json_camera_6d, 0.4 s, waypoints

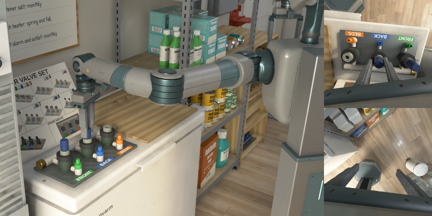R 580 -315 2125, -3 92 39, 97 -6 22, 128. L -273 87 1620, -3 92 39, -34 36 -87, 38. Base. Camera 1691, 4 -92 -40
{"right": {"position": [0.580, -0.315, 2.125], "rotation": [-0.225, -0.391, 0.893, 0.974, -0.058, 0.220], "gripper": 0.128}, "left": {"position": [-0.273, 0.087, 1.620], "rotation": [0.941, 0.161, -0.298, -0.337, 0.358, -0.870], "gripper": 0.038}, "base": [0.000, 0.000, 0.000]}

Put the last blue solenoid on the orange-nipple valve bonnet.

{"right": {"position": [0.581, -0.315, 2.124], "rotation": [-0.225, -0.392, 0.892, 0.974, -0.057, 0.221], "gripper": 0.128}, "left": {"position": [-0.271, 0.056, 1.609], "rotation": [0.941, 0.163, -0.295, -0.335, 0.361, -0.870], "gripper": 0.038}, "base": [0.000, 0.000, 0.001]}
